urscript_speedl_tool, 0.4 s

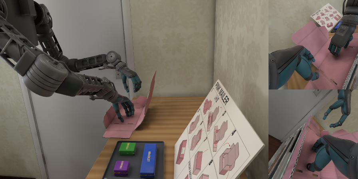R -79 445 1023, 28 96 -10, 43 -3 90, 51, tips 15 14 124, 21 80 125, 4 79 125, -13 81 121. L -42 354 1186, 10 99 -12, -79 15 60, 40, tips 15 -19 124, 21 -74 126, 4 -75 125, -12 -75 122. Base. Camera 1283, -2 28 96, 100 7 0

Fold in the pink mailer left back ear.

speedl(in_tool([0.000, 0.000, 0.000, 0.00, 0.00, 0.00]), a=5) # right
rq_move(160) # right
set_thumb([0.000, 0.000, 0.000]) # right
set_index([-0.002, -0.003, 0.000]) # right
set_middle([0.000, 0.000, 0.000]) # right
set_ring([0.000, 0.000, 0.000]) # right
speedl(in_tool([0.026, -0.021, -0.003, -0.04, -0.04, 0.72]), a=5) # left
rq_move(155) # left
set_thumb([0.000, -0.001, 0.000]) # left
set_index([0.000, 0.002, 0.000]) # left
set_middle([0.000, 0.002, 0.000]) # left
set_ring([0.000, 0.000, 0.000]) # left
set_base([0.000, 0.000, 0.000])
